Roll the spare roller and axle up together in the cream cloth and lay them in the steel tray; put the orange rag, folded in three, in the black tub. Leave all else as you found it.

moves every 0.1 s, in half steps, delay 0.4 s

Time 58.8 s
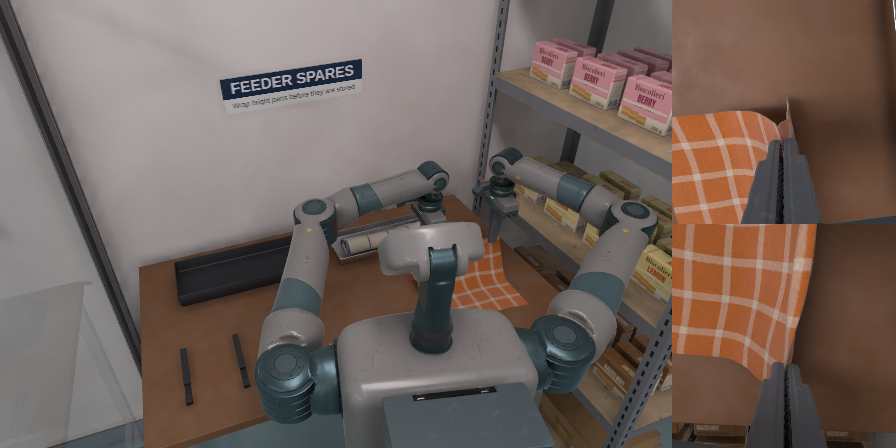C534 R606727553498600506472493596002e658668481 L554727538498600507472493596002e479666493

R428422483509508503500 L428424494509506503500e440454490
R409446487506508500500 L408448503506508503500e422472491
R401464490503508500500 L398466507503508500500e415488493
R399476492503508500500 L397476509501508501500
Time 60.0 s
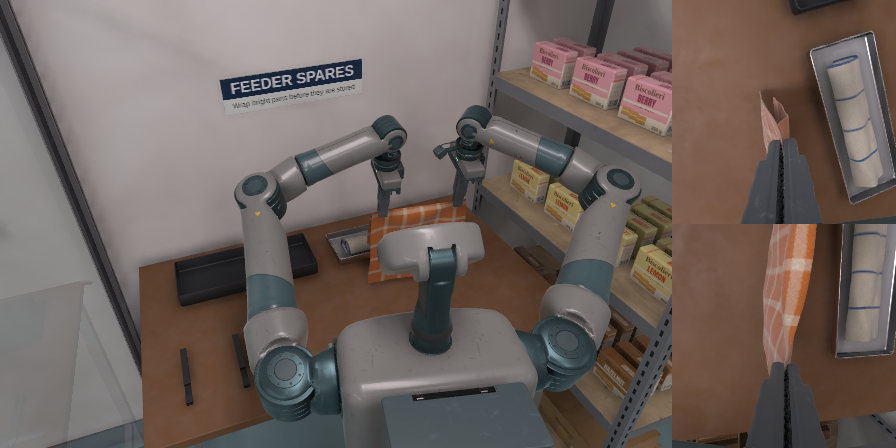C534 R573690546497598521483479596002e643649487 L520691536497598521483479596002e448646486

R402478492503508500500 L398478510503510503500e430502469
R402478492503508500500 L398478510503508500500e433506469
R401480493504510501500 L398478510503508500500e434508467
R401480493504510501500 L398480510504508501500e440508467
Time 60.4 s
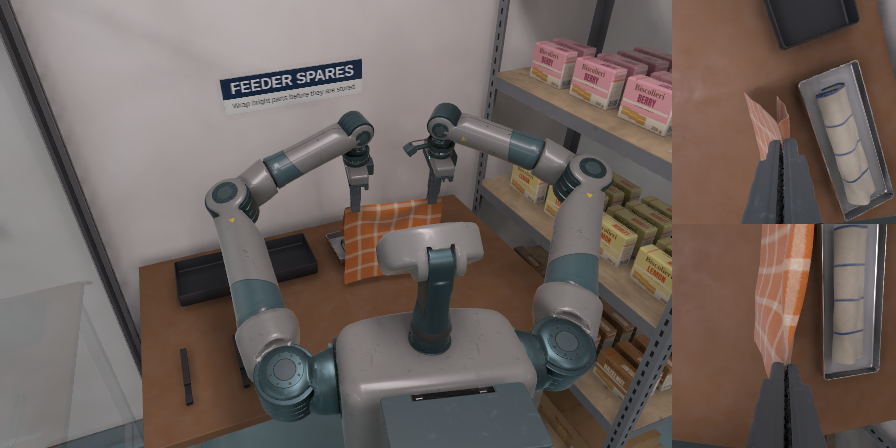C534 R555687545498597523489477597002e629644493 L502687539498597523488477597002e433647482

R402478492504508501500 L401478510504508501500e444508468
R404478490504508501500 L403478509504508501500e449506467
R405478492504508501500 L403478509503510503500
R409480493504508501500 L405480509503510503500
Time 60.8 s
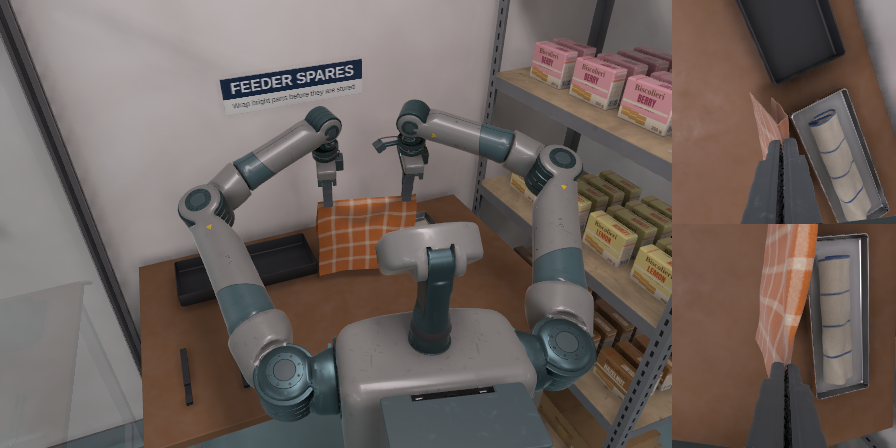C534 R537684544499597524494476597002e613640496 L483684541499597524494476597002e420647476

R419482494504508501500 L417482508503508500500
R448488497 L445488505
R477494498 L476494502501502501500
L499496499
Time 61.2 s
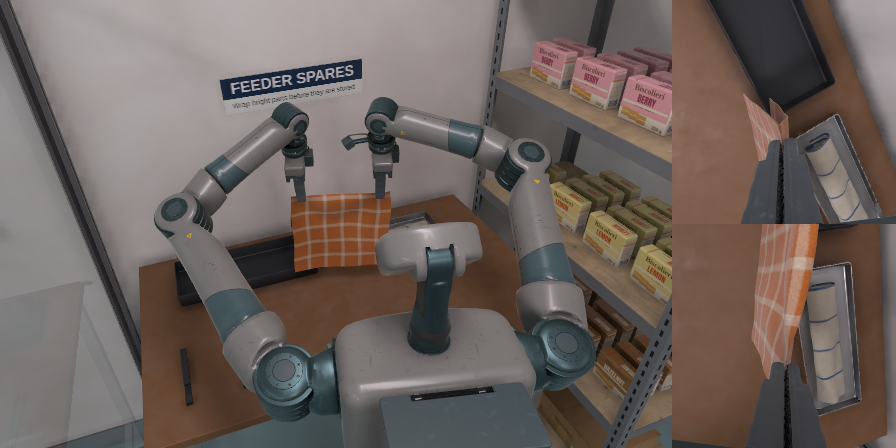C534 R519680543501597526499474597002e596636497 L465680543500596526500474596002e410648469

hold
hold
hold
hold
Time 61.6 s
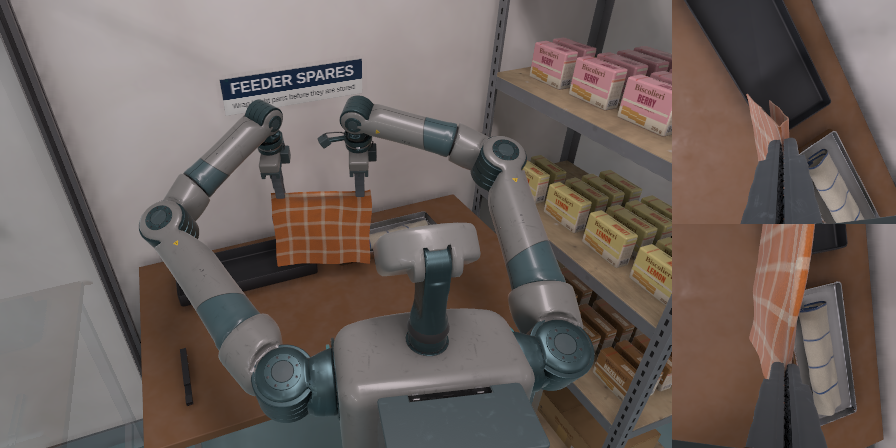C534 R507678543502596528503472596002e585634496 L453678545502596527503472596002e404649466

hold
L504498499
hold
hold
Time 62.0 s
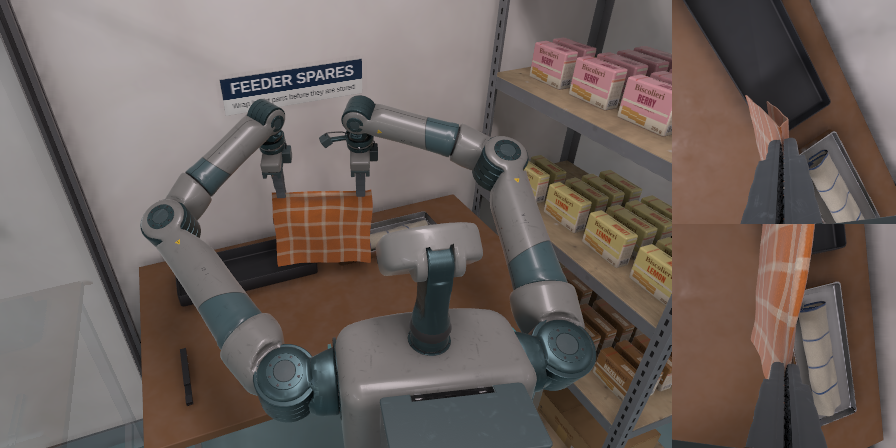C534 R508678543501596528503472596002e585634496 L453678545501596528504472596002e405649466

L503498497
L503498497
hold
hold
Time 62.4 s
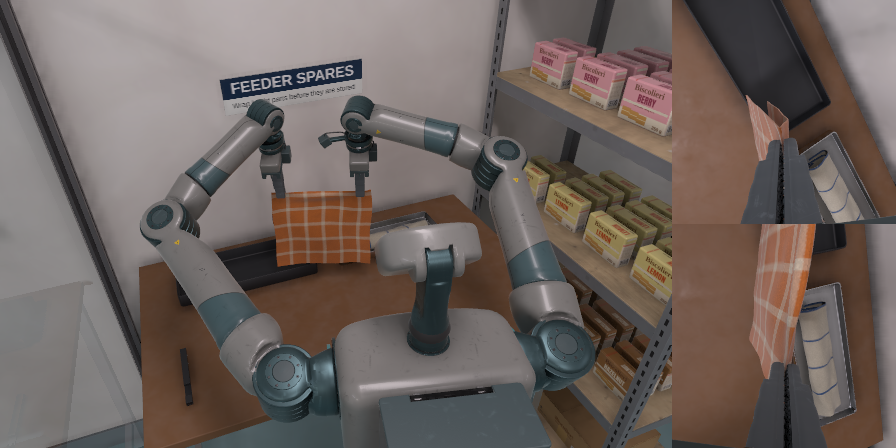C534 R508678543501596528503472596002e585634496 L453678545501596528503472596002e405649466

B505500508
B513498523
B522497539
R499504504 B529497552
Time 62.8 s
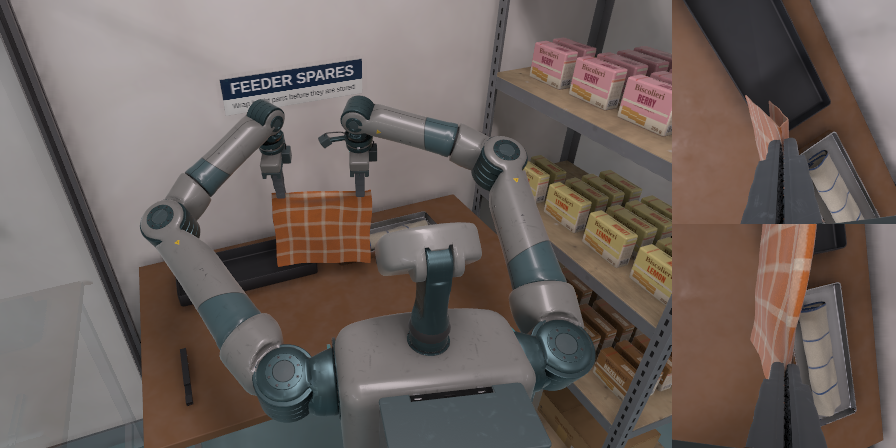C534 R508678543501596528503472596002e585634496 L453678545501596528503472596002e405649466

B534497561
B536496564
B535496563
B530497556
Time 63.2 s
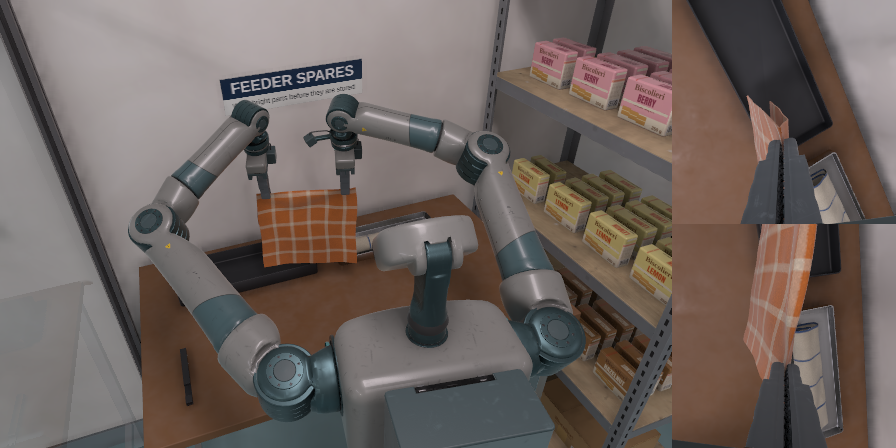C534 R494678547498596528495472596002e577634505 L439678544498596528495472596002e399649463

B524498544
B516498529
B507499513
hold
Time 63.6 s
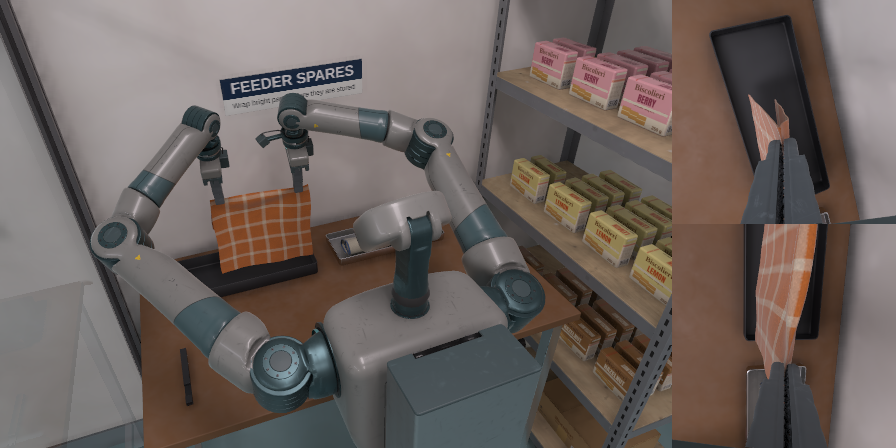C534 R460678552494596527476472593002e551634526 L407678539493596527477473593002e384649451

hold
hold
hold
hold
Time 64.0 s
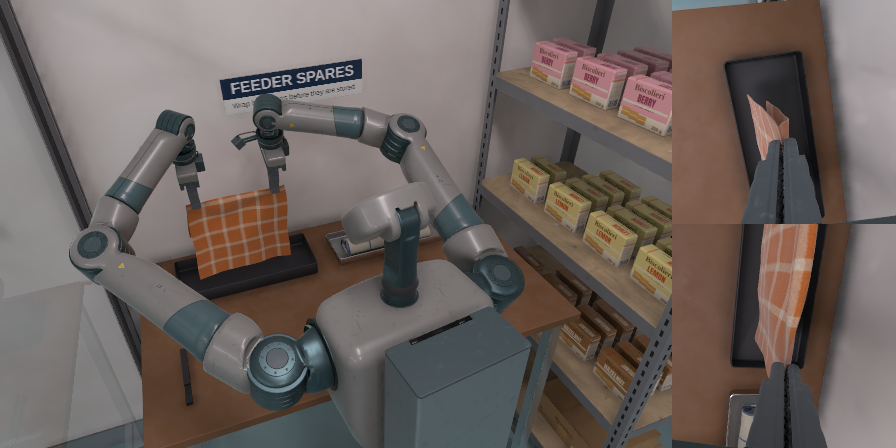C534 R448678552492596526470472591002e537634535 L396678535492596526470473591002e378649444

hold
hold
hold
R504498499
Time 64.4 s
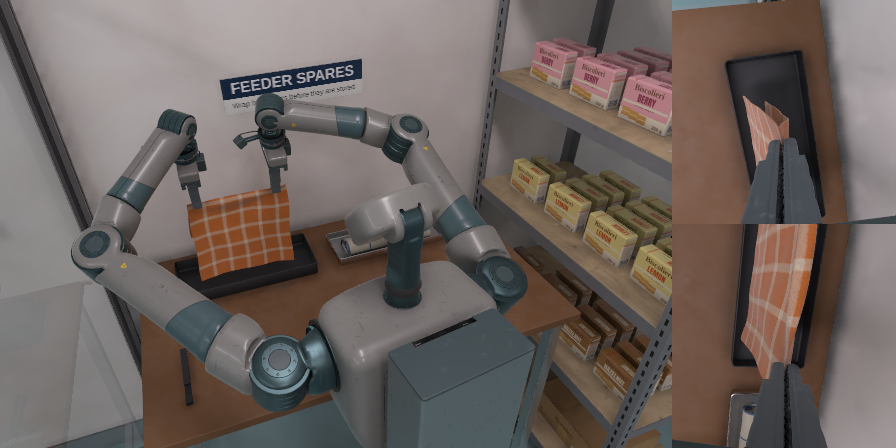C534 R448678552491596526470472591002e537634535 L396678535491596526470472591002e378649444

hold
hold
hold
hold
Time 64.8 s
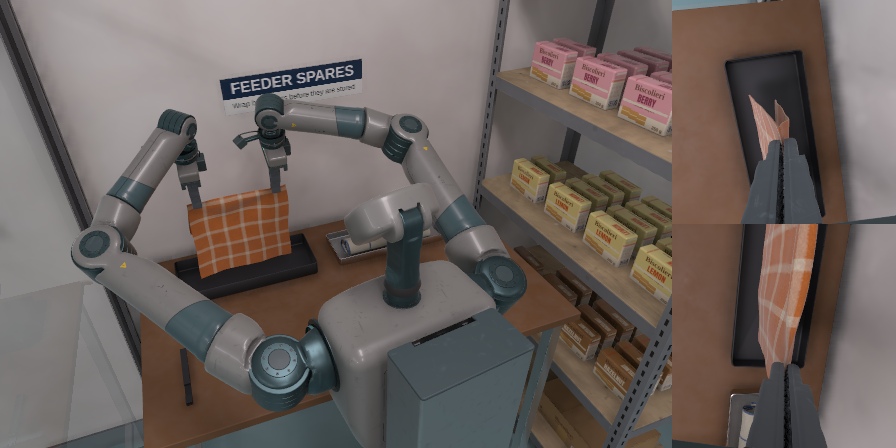C534 R448678552491596527470472591002e537634535 L396678535491596526470472591002e378649444

L504498499
hold
hold
hold
